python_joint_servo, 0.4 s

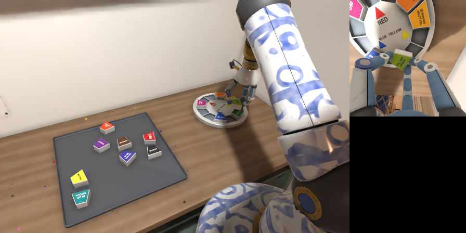R joints 6 51 -38 83 35 58 65, 531 -265 871, 0 1 -100, -46 -89 -1, 28, tips 0 -44 148, 9 5 148, -10 5 149. Torso joints 524. Base. Camera -7 309 1385, 69 -36 -63, -45 -89 3
arm.servo_j([0.105, 0.899, -0.660, 1.447, 0.612, 1.014, 1.130])
arm.gripper.move(0.028)
arm.move_thumb(0.000, -0.044, 0.148)
arm.move_index(0.009, 0.005, 0.148)
arm.move_middle(-0.010, 0.005, 0.149)
torso.move(0.524)
base.move(0.000, 0.000, 0.000)

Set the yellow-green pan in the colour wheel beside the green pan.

arm.servo_j([0.157, 0.957, -0.673, 1.364, 0.640, 1.047, 1.216])
arm.gripper.move(0.013)
arm.move_thumb(0.000, -0.033, 0.146)
arm.move_index(0.005, -0.003, 0.145)
arm.move_middle(-0.006, -0.003, 0.146)
